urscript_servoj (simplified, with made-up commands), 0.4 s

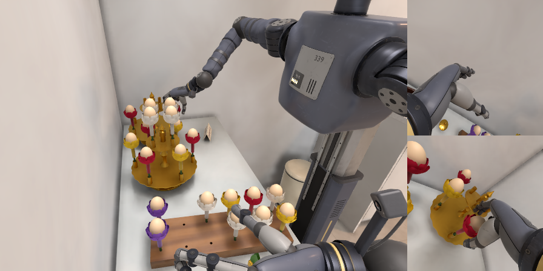R joints 70 92 -113 119 2 -55 102, 407 -513 199, 14 -23 -96, 85 -47 24, 77, tips 15 1 125, 24 93 125, 6 93 125, -10 41 61, -22 40 56. L joints -40 62 24 124 51 -1 90, 479 322 407, 54 -83 -16, -84 -53 -10, 96, tips 15 12 123, 21 -106 124, 4 -106 125, -13 -107 122, -28 -104 102. Torso joints 824. Base. Camera 554 507 691, -24 -81 -53, -96 26 3
right: servoj([1.2191, 1.6110, -1.9647, 2.0854, 0.0304, -0.9665, 1.7883])
right: rq_move(50)
right: set_thumb([0.015, 0.001, 0.125])
right: set_index([0.024, 0.093, 0.125])
right: set_middle([0.006, 0.093, 0.125])
right: set_ring([-0.010, 0.041, 0.061])
right: set_little([-0.022, 0.040, 0.056])
left: servoj([-0.6943, 1.0798, 0.4143, 2.1712, 0.8977, -0.0094, 1.5704])
left: rq_move(0)
left: set_thumb([0.015, 0.012, 0.123])
left: set_index([0.021, -0.106, 0.124])
left: set_middle([0.004, -0.106, 0.125])
left: set_ring([-0.013, -0.107, 0.122])
left: set_little([-0.028, -0.104, 0.102])
set_torso([0.824])
set_base([0.000, 0.000, 0.0000])

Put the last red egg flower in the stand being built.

right: servoj([1.2523, 1.6972, -1.8813, 2.1591, 0.1354, -0.9397, 1.6216])
right: rq_move(48)
right: set_thumb([0.015, 0.000, 0.125])
right: set_ring([-0.010, 0.041, 0.064])
right: set_little([-0.022, 0.040, 0.058])
left: servoj([-0.6976, 1.0799, 0.4168, 2.1720, 0.8979, -0.0080, 1.5705])
